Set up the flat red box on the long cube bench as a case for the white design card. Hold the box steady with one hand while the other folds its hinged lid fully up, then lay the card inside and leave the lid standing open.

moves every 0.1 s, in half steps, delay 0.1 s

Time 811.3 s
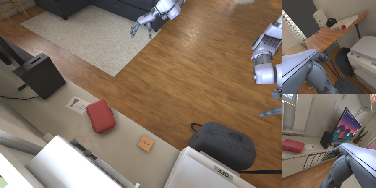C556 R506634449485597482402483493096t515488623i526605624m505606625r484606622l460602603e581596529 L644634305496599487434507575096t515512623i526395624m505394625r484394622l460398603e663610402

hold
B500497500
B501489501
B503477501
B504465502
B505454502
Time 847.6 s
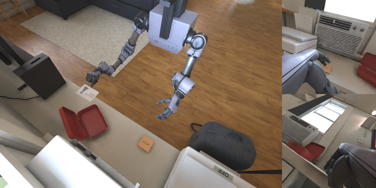C556 R412720415469545416485411458000t521544581i520546624m505544575r489540566l473538560e480725526 L532686347421562497501507600082t514502625i525405626m505405626r489460566l473463560e587724422

R512504505496508501500
R511504506496508501500
R508502503
R501500501499504501500
hold
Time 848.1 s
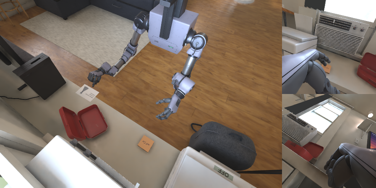C556 R414720416464542417483409461000t521544581i520546624m505544575r489540566l473537560e485727527 L532686347421562497501507600082t514502625i525405626m505405626r489460566l473463560e587724422

R500500500500500500500
hold
hold
hold
Rt499501505i501507503m500500502
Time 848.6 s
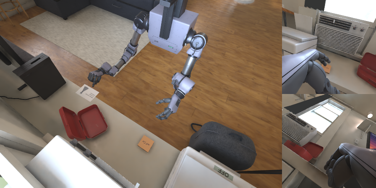C556 R414720416464542417483409462000t521544581i520546624m505544575r489540566l473537560e485727527 L532687347421562497501507600082t514502625i525405626m505405626r489460566l473463560e587724422

Rt498496522i502519505m500503517
Rt496476540i504538504m500516538
Rt495453537i504546500m500548546
Rt496451520i504539496m500558531
Rt498467503m500537511
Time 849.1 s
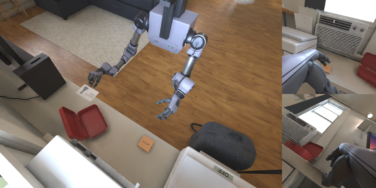C556 R414720416464542417483409462073t516503626i525595627m505586625r489540566l473537560e485727527 L532686347421562497501507600082t514502625i525405626m505405626r489460566l473463560e587724422

Rt499485497m500521500
hold
hold
Rt500499500i500501500
hold
hold
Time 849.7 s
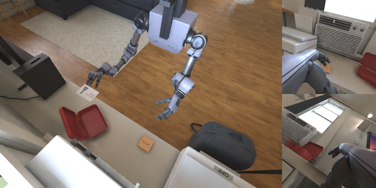C556 R414720416464542417483409462096t515488623i526606624m505607626r489540566l473537560e485727527 L532686347421562497501507600082t514502625i525405626m505405626r489460566l473463560e587724422

hold
R496506493500502500500t500508502i500497501m500497500
R494512487499504501500t500511501i499493501m500493499
R490516480496508501500t500512501i499491501m500490500
R486518475494508503500t500510500i499490500m500490500
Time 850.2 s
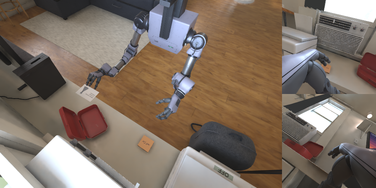C556 R412723413460540417482408464083t515500625i525597626m505598625r489540566l473537560e486728522 L532687347421562497501507600082t514502625i525405626m505405626r489460566l473463560e587724422

R487516477t500509500i499491500m500490500
R491508484t500510500i499490500m500489500
R493502493t500511500i499490500m500489500
Rt500511500i499489500m500489500
Rt500510500i499489500m500489500
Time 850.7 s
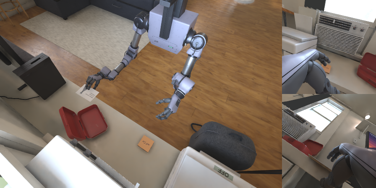C556 R410724410459539417483408465054t515514625i524582626m505583625r489540566l473537560e486728517 L532686347421562497501507600082t514502625i525405626m505405626r489460566l473463560e587724422

R501502501t500502500i500495500m500495500
Rt500502500i500495500m500495500
R500500500t500503500i499494500m500495500
hold
Rt500504500i499494500m500495500
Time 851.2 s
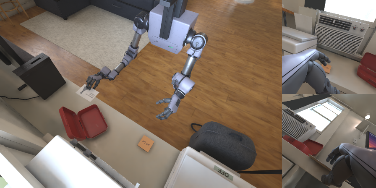C556 R410725410459539417483408465036t515521625i523571626m505572625r489540566l473537560e486728517 L532687347421562497501507600082t514502625i525405626m505405626r489460566l473463560e587724422

Rt500505500i499494500m500495500
Rt500505500i499494500m500495500
Rt500505500i499494500m500495500
Rt500505500i499494500m500495500
Rt500505500i499494500m500495500
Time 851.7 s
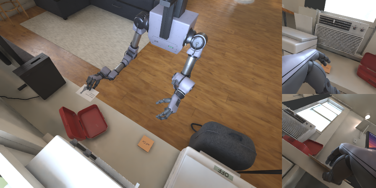C556 R410725410459539417483408465020t515528625i522562626m505564625r489540566l473537560e486728517 L532686347421562497501507600082t514502625i525405626m505405626r489460566l473463560e587724422

Rt500505500i499493500m500495500
Rt500505500i499493500m500495500
Rt500506500i499493500m500495500
Rt500506500i499494499m500495500
Rt500506500m500495500
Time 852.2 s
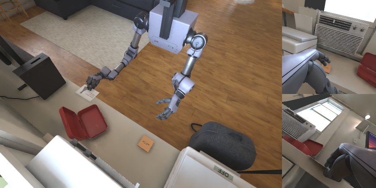C556 R410725410459539417483408465005t515535625i521553626m505557625r489540566l473537560e486728517 L532686347421562497501507600082t514502625i525405626m505405626r489460566l473463560e587724422

Rt500502500m500495500
Rt500500499m500495500
Rt502517494i499490496m500494496r500500499l500500499
Rt504532485i499482492m500488492r500500497l500500497
Rt506541476i498476488m500483488
